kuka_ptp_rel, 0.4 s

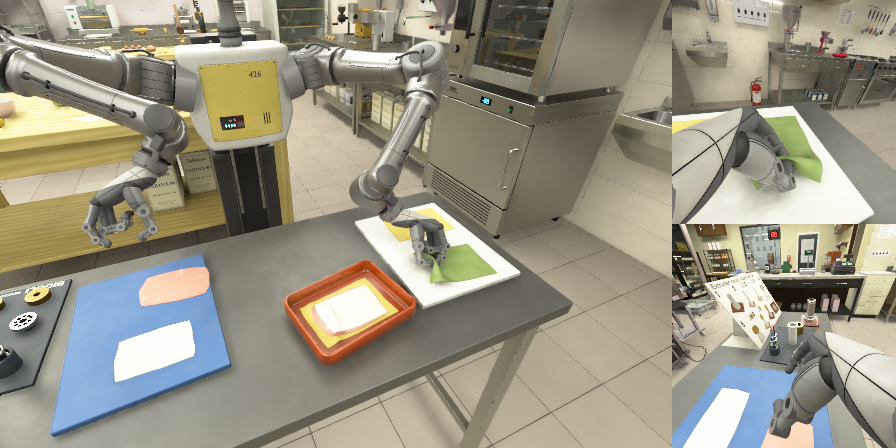R joints 103 69 -105 125 -118 99 5, 549 -330 155, 58 -6 -81, -10 -99 0, 27, tips 15 21 122, 17 81 124, 7 47 80, -11 44 71. L joints 89 48 -107 91 -133 80 -3, 725 277 22, 64 -4 -77, -7 -100 0, 0, tips 18 -41 123, 19 -58 125, 7 -47 76, -11 -43 68. Torso joints 690. Base. Camera 1183 -170 550, -76 33 -57, 40 91 -1

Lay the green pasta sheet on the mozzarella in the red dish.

R: GRIP(26.7)
L: PTP_REL {A1 4.85, A2 2.87, A3 1.69, A4 2.94, A5 3.90, A6 2.49, A7 -3.44}
L: SET_middle({middle_x 0.2, middle_y -0.2, middle_z -4.5})
L: SET_ring({ring_x 0.0, ring_y -1.4, ring_z -4.7})
